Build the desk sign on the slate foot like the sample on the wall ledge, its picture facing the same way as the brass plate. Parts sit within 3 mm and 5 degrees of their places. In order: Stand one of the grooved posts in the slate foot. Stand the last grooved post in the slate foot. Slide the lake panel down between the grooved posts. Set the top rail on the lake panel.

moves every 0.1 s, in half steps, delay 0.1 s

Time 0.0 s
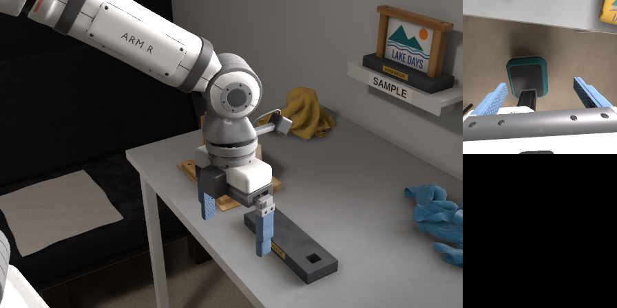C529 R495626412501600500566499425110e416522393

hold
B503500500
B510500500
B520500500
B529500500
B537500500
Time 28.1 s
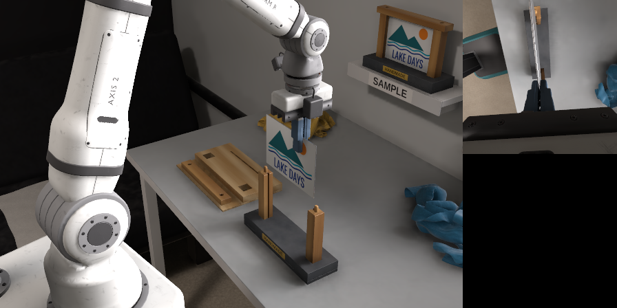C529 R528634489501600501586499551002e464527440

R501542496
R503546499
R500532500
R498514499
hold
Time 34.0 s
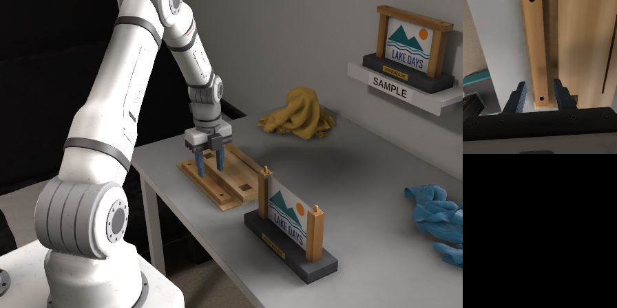C529 R479687555501600501586499551045e460558494

hold
hold
R500500500
R499512502
R497530503
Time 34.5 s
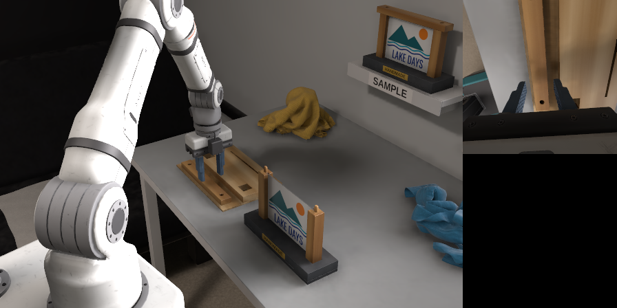C529 R479689555501600501586499551045e460560496

R497544501
R500546500
R500532500
R500514500
hold
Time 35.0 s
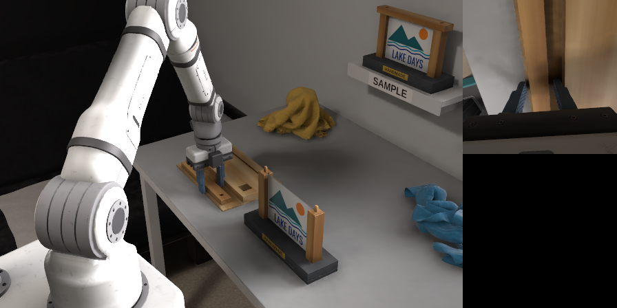C529 R479699556501600501586499551045e461566500

hold
R500498500500500500460
R500498500500500500460
R500500500500500500460
R500500500500500500461
hold
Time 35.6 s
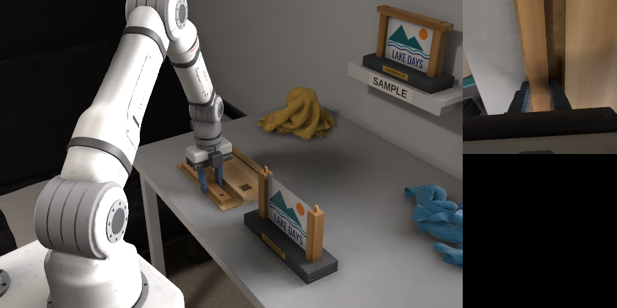C529 R479699556501600501586499551030e461566500

hold
R500482500
R500452500
R501422496
R503402490
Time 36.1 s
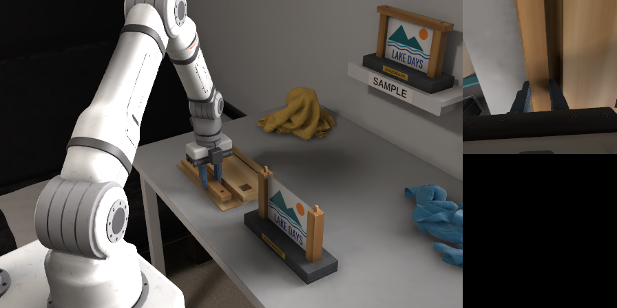C529 R479694556501600501586499551029e461564498

R511394478
R519396466
R529408450
R537422436
R544438422
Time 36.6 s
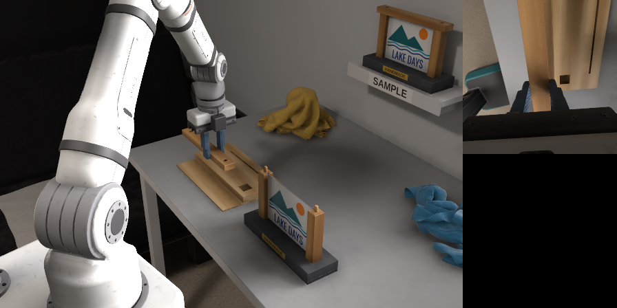C529 R483668549501600501586499551029e459546482

R549456413
R552472410
R555484407
R556492405
R554494404
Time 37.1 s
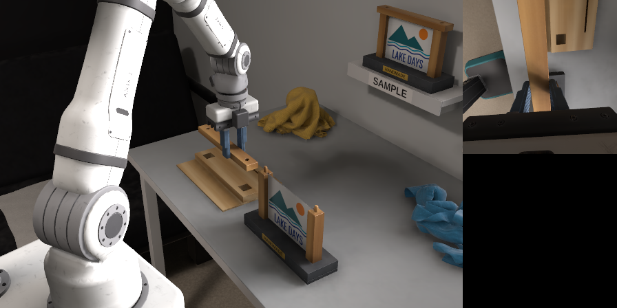C529 R496657525501600501586499551029e462535464

R554494404
R556494405
R556494405
R556494405
R549494415
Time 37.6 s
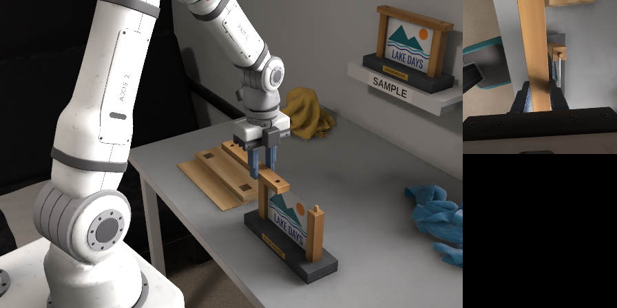C529 R511656499501600501586499551029e466530451

R539496431
R527498456
R512498481
hold
hold
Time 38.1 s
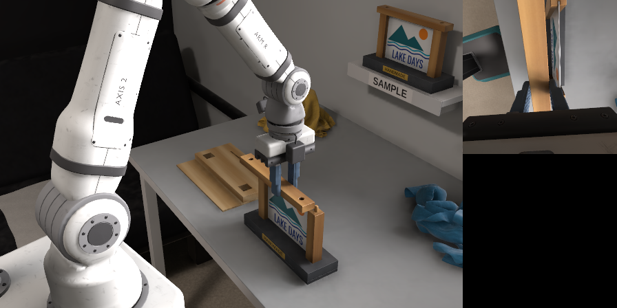C529 R520655483501600501586499551029e468529443

hold
R519502512
R538504525
R544514527
R534524519
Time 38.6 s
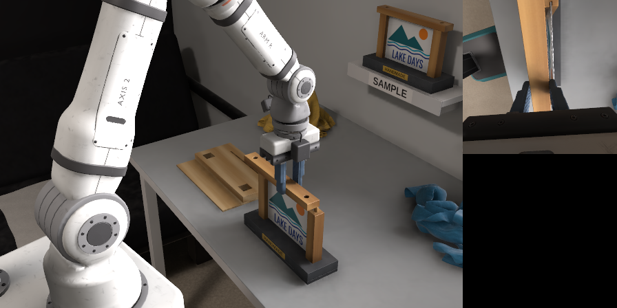C529 R524655486501600501586499551029e471531446

R518526510
R505524504
R500522500
R498522499
R500514500
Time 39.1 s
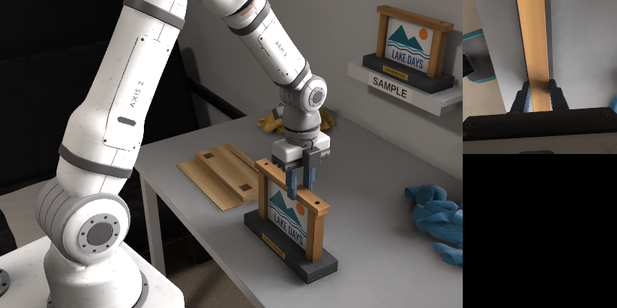C529 R529662489501600501586499551029e477535450

hold
hold
R502500501
hold
hold
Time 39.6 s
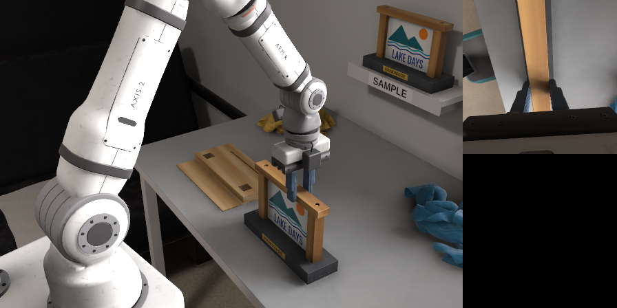C529 R529662489501600501586499551029e477535450

hold
R500502500500500500517
hold
hold
hold
R500498500500500500540
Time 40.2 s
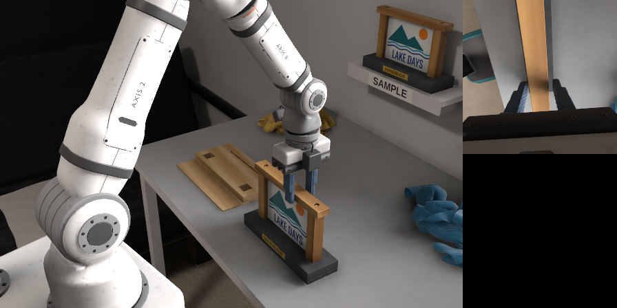C529 R529663489501600501586499551046e478535450

R500484500500500500540
R498466499500500500540
R488446492500500500540
R475432481500500500537
R463428471
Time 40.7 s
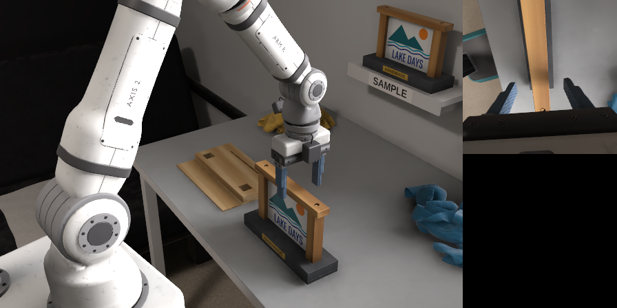C529 R528656488501600501586499551082e474532447

R455432464
R458446467
R466460474
R480478485
R494492494
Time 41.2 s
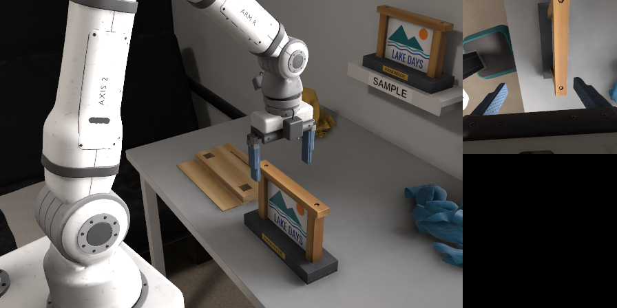C529 R518640480501600501586499551110e458525435

hold
R502500501
hold
hold
hold
